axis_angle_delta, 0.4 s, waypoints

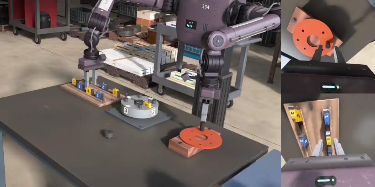R 566 -266 72, 0 0 -100, 100 -6 0, 32. L 532 315 102, 0 0 -100, -88 -47 0, 34. Base. Camera 1679 924 660, -73 -58 -36, -65 76 8

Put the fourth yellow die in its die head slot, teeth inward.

right position: 0.1 0.0 -2.4; rotation: 0.08 -0.15 -0.99 0.7
left position: 0.1 0.0 0.0
base: 0.0 0.0 0.0
